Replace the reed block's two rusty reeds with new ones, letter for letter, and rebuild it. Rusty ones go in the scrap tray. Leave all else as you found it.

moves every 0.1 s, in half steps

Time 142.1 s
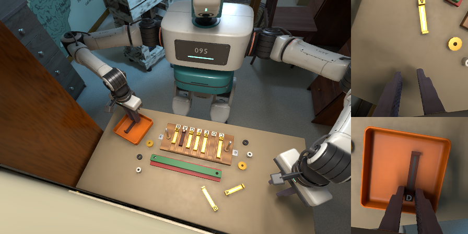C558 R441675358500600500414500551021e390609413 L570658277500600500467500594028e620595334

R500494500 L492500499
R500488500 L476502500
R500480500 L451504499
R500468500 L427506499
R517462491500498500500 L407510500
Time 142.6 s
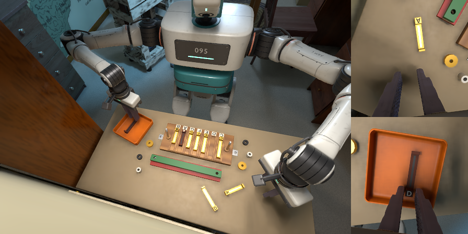C558 R442669358500600500414500551021e390608413 L558659277500600500466500594028e613595331

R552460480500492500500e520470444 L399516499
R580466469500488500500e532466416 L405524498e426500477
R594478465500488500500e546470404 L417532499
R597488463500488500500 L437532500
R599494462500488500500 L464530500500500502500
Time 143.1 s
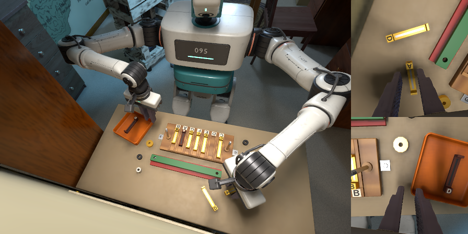C558 R465662349499600500409499542021e400600391 L536666277501600500466500594028e594596325

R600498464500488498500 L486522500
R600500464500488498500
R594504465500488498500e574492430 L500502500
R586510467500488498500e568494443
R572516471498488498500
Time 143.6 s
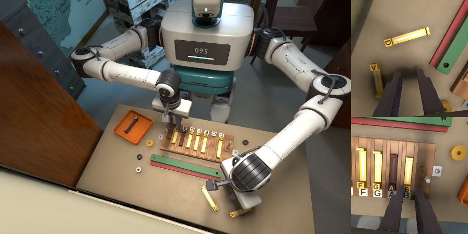C558 R490663339500600501405499531021e420598370 L535668277500600500466500594028e593597324

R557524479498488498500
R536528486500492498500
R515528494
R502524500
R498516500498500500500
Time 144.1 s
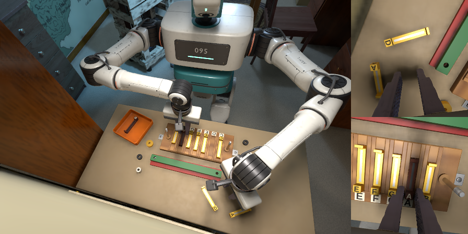C558 R497670337500600501404500527021e427601364 L535668277500600500466500594028e593597324

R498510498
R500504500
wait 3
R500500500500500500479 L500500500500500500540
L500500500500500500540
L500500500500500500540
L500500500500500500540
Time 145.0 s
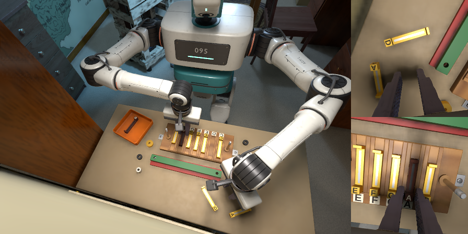C558 R497671337500600500404500527017e427602364 L535668277500600500466500594028e593597324

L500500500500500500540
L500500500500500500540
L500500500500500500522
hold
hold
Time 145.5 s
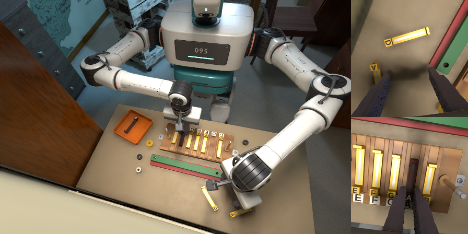C558 R497671337500600500404500527014e427602364 L535668277500600500466500594081e593597324

hold
R500496500 L500500500500498500500
R500478500 L500500498498484502500
R498452500 L501500496497470505500
R492428501500504500500 L503498493497466507500
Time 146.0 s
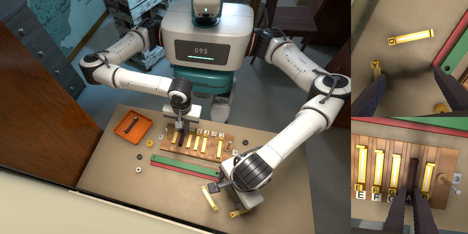C558 R497666337500600500404500527014e427599364 L535668277498600499456500590089e594597324

R481416505500508500500 L503498491497464507500
R459420512500510500500 L502498490497464507500
R436434520500510500500 L504498485495464505500
R419458525500510500500e437484554 L507496483495464505500
R409480528502510500500e432496561 L507494483495464505500
